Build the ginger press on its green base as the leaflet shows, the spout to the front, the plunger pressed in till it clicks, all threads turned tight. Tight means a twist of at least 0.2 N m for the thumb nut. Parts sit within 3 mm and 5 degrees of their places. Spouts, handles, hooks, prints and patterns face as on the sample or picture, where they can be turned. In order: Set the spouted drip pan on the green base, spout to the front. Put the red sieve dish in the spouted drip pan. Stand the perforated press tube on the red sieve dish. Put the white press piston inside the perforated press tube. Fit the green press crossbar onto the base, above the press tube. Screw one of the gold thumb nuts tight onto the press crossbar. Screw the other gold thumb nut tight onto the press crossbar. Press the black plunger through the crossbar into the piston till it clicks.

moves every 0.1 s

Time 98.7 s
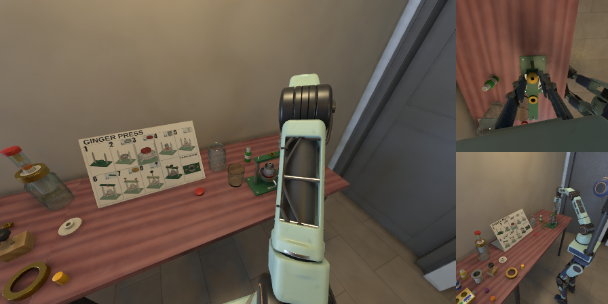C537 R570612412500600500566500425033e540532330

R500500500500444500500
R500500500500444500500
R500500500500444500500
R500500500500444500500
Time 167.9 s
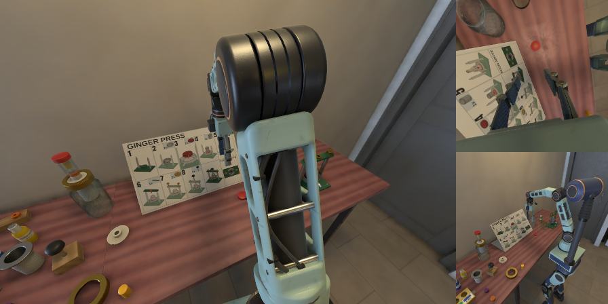C537 R496603382505600502535500406063e511511298

R453506486500481500500
R452506486500481500500
R453505485500482500500
R453506484500482500500
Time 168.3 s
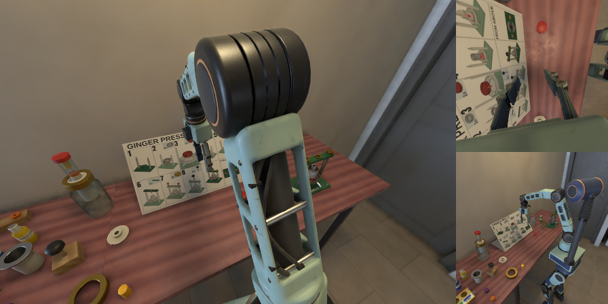C537 R475606376505600503560500420063e507512296

R454506484500482500500
R453506484500481500500
R454506483501482500500
R454506482501482500500
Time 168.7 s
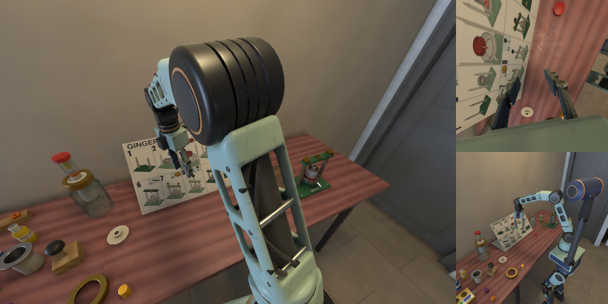C537 R455608368504600505579500439063e501513296

R454505480500482500500
R454506480500481500500
R455506479501481500500
R456506479501482500500
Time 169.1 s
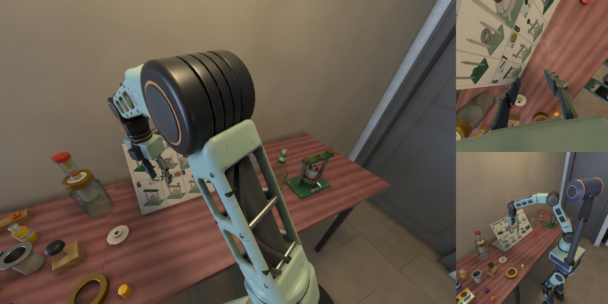C537 R435611360503600507593499464063e494516295

R456506477500482500500
R456506477500482500500
R457506477501481501500
R457506476501481501500
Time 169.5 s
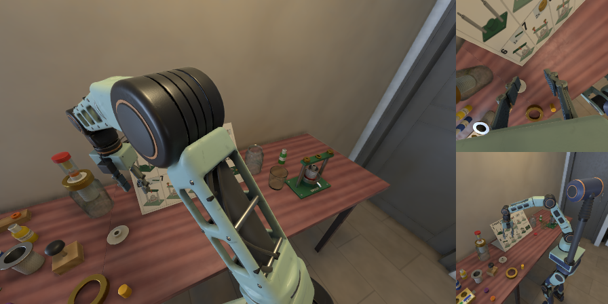C537 R419613351502600508599499488063e486520295

R458505475501482501500
R457506473500482500500
R459506473501482500500
R459507473501481501500
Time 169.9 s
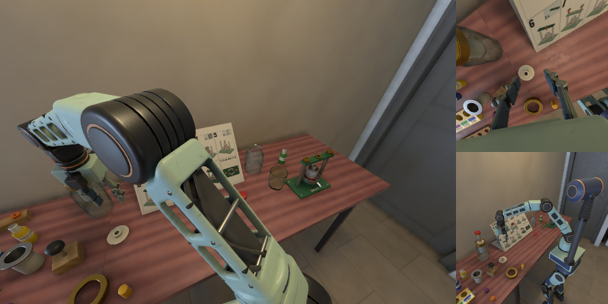C537 R398616338499600510598499518063e477525295

R459506472500481501500
R458506472500482501500
R457506472501483501500
R456506470501484501500
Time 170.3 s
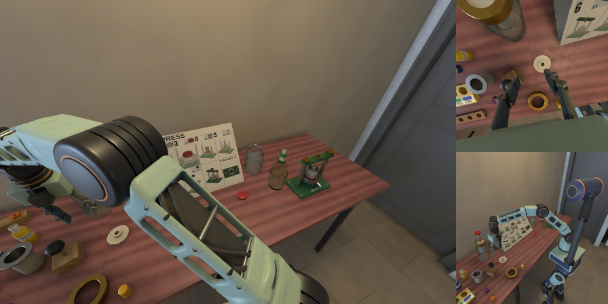C537 R380618326496599510590499544063e467533293

R455507470500488501500
R458508472500491501500
R466511478
R476513484500498501500
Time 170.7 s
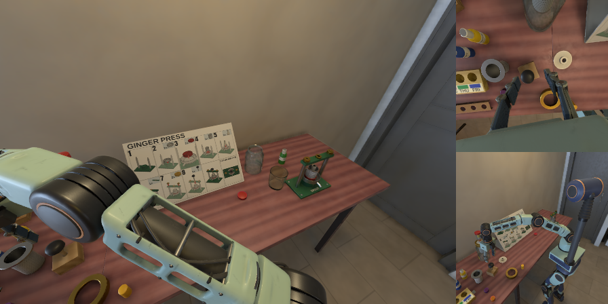C537 R364623315495599509584499554063e454547289

R487513491
R494511497
R499506500
R500502500500500500500
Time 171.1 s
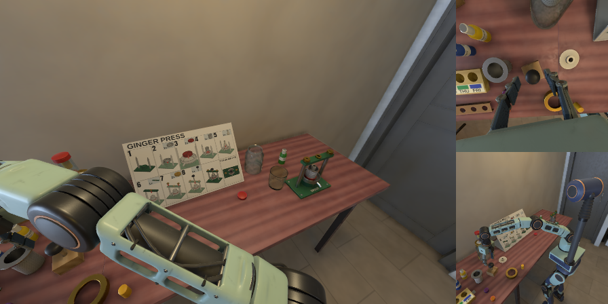C537 R361626313494599509584500554063e451552288

hold
R500500500
R501501500
R502504497
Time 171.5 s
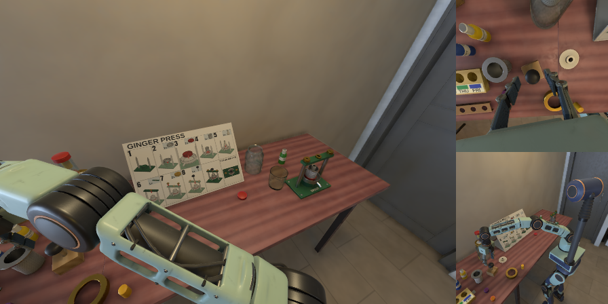C537 R361627313494599509584500554063e451552288

R503508495
R502514495
R501519497
R500520498
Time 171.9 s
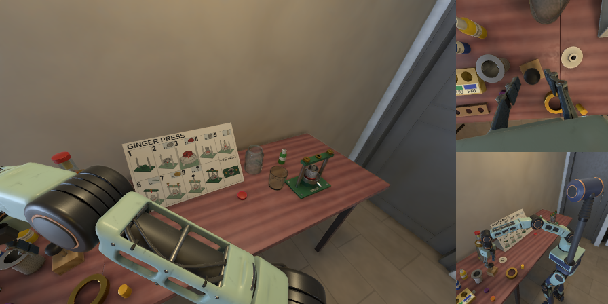C537 R362633311495599509584500554063e452551288

R501518499
R501512500
R500508500
hold
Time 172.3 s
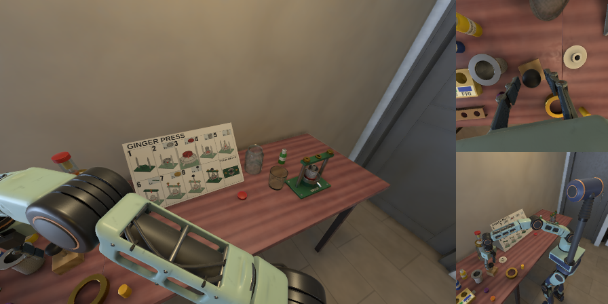C537 R362638311494599509584500554063e451552288

R500501500
R500500500500500500468
hold
R500500500
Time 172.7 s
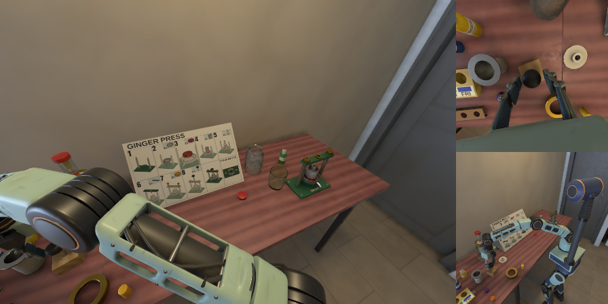C537 R362638311495599509584500554052e451552288

hold
hold
hold
hold
